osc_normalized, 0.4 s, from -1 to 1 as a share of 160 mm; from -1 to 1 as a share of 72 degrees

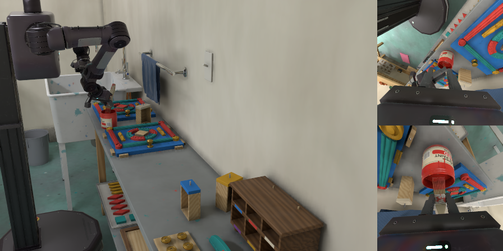R 369 133 128, 51 51 -69, -71 70 0, 29. L 293 245 219, 10 -52 -85, 85 49 -20, 34. Base. Camera 59 -1841 719, 34 88 -34, 93 -36 0

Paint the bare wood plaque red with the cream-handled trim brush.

[0.042, -0.074, 0.214, 0.000, 0.000, 0.000, 0.98, 0.000, 0.000, 0.000, 0.000, 0.000, 0.000, 0.38, 0.000, 0.000, 0.000]
